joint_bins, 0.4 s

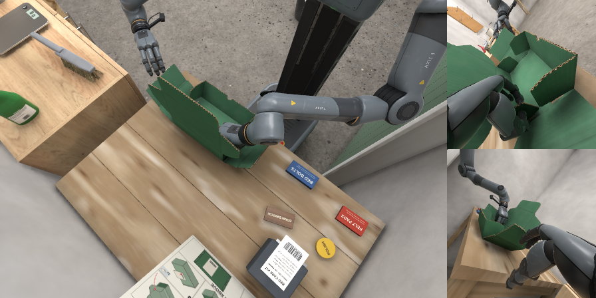R joints -4 48 6 81 126 -72 -91, 477 -351 66, 30 57 -76, 37 67 65, 74, tips 17 3 126, 28 92 125, 6 94 125, -17 94 121. L joints 21 28 -40 102 47 -61 -41, 532 32 36, 25 4 -97, -13 99 0, 0, tips 18 -31 108, 24 -47 107, 6 -45 60, -14 -43 56. Torso joints 709. Base. Camera 733 212 754, -24 -24 -94, -67 75 -2

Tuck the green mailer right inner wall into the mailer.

90 128 132 195 125 183 152 176 128 130 128 128 125 128 128 125 128 128 126 128 128 128 128 128 128 128 128 0 128 128 128 128 128 128 128 128 128 128 128 128 128 128 128 128
